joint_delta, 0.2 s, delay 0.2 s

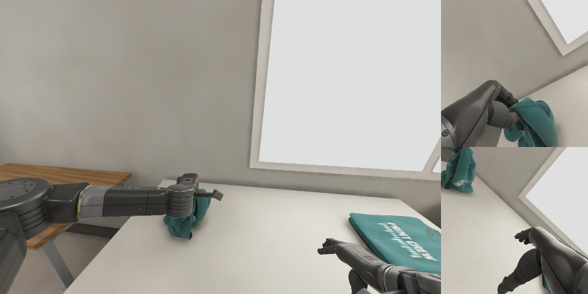R joints -33 110 22 144 38 -49 82, 373 -245 1019, 18 4 -98, 97 17 18, 96, tips 15 -12 123, 21 106 124, 4 106 125, -13 107 122, -28 104 102. L joints 100 43 -105 112 24 -76 96, 584 186 1074, 49 10 -87, -85 -18 -50, 4, tips 16 -34 125, 22 -53 127, 2 -51 126, -13 -47 122, -28 -49 109. Torso joints 332. Base. Head 8 20. Camera 92 12 1464, 92 13 -36, 14 -99 0

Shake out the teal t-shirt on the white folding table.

R495500501499495501503500 L450436483522519446558496t503461481i497523490m503512493r500499500l501500500 T502 B500500500
